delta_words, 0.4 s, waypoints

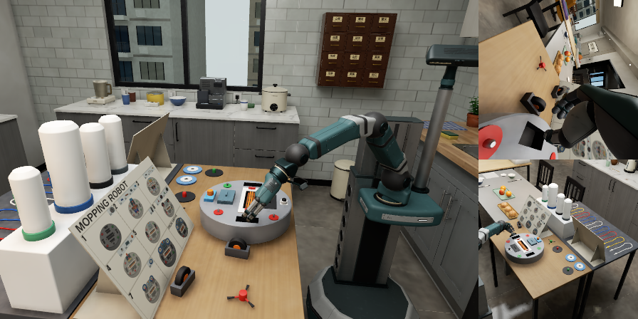R 47 513 827, -51 84 20, -44 -6 -90, 32, tips 15 23 124, 24 71 126, 7 70 125. Base. Camera 1495, 1 37 93, 100 -2 0

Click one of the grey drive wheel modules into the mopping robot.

R left 31 down 14 near 46 tipaway 7 ccw 10 tipleft 9 close 1t500500500i500500500m500500500 B500500500
